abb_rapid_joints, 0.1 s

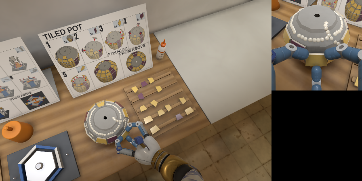R joints 21 24 -18 139 107 61 -39, 494 -88 117, 78 38 -49, 17 -89 -42, 30, tips 0 -23 132, 20 11 133, -20 11 132. Torso joints 484. Base. Camera 409 -57 713, 34 -22 -91, -44 -90 5
MoveAbsJ [20.9,24.4,-18.1,139.1,107.0,60.7,-39.4], vmax, fine, tool0;
g_MoveTo 29.6;
Set_thumb [0.0,-23.3,132.5];
Set_index [20.0,10.9,132.6];
Set_middle [-19.5,10.7,132.4];
Set_torso [483.6];
Set_base [0.0,0.0,0.0];

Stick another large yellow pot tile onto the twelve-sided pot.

MoveAbsJ [18.9,24.5,-17.4,137.9,108.3,57.8,-39.0], vmax, fine, tool0;
g_MoveTo 14.5;
Set_thumb [0.0,-20.2,131.1];
Set_index [15.6,8.2,130.3];
Set_middle [-14.9,8.5,130.2];
